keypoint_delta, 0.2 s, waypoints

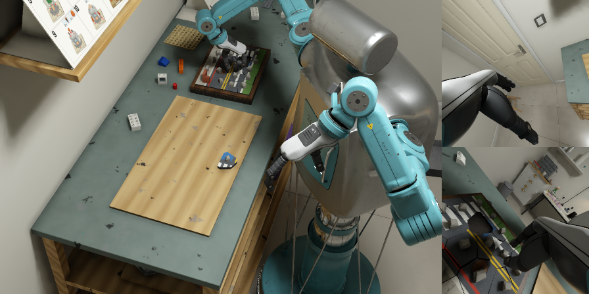R 76 1427 1783, -1 100 1, 100 1 -5, 14, tips 15 27 125, 15 67 126, 7 44 74. L 172 976 868, 0 100 0, 93 0 37, 96, tips 15 12 123, 21 -106 124, 4 -106 125. Base. Camera 1509, 1 72 70, 100 -2 0

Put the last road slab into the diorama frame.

R493499442499499505505499491t500500500i500500500m500500500 L500500500 B500500500
